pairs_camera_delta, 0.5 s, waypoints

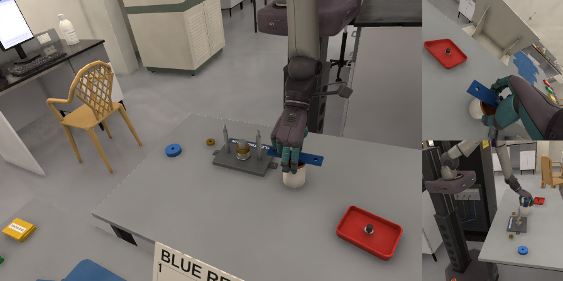R 217 53 716, 15 79 60, -49 58 -65, 50, tips 15 12 125, 25 78 126, 7 78 125, -9 40 60, -21 39 54. Base. Camera 578, -15 -79 -60

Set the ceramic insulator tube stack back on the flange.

position x=-45 y=-84 z=-28 rotation rx=+0.0 ry=-0.4 rz=-0.3 grip=-15 thumb thumb_x=+2 thumb_y=+29 thumb_z=-6 index index_x=-2 index_y=-16 index_z=-3 middle middle_x=+0 middle_y=-15 middle_z=-4 ring ring_x=+0 ring_y=+1 ring_z=-3 little little_x=+0 little_y=+1 little_z=-2 | base forward=+0 left=+0 turn_left=+0.0
